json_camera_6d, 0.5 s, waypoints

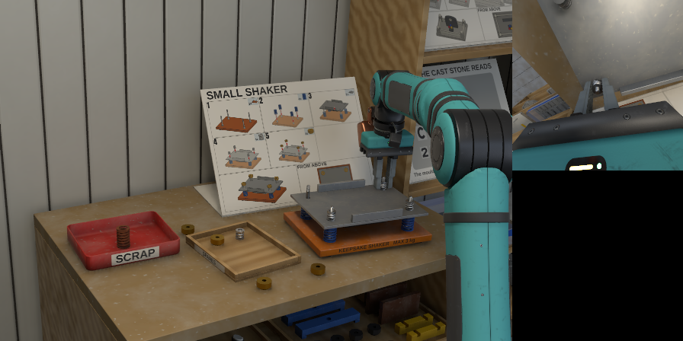R 293 28 1822, -3 93 36, -97 6 -24, 18. Camera 762, 3 -93 -36
{"arm": {"position": [0.293, 0.028, 1.822], "rotation": [0.248, 0.357, -0.901, -0.968, 0.060, -0.243], "gripper": 0.018}}

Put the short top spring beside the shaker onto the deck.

{"arm": {"position": [0.293, 0.029, 1.822], "rotation": [0.248, 0.356, -0.901, -0.968, 0.060, -0.243], "gripper": 0.032}}
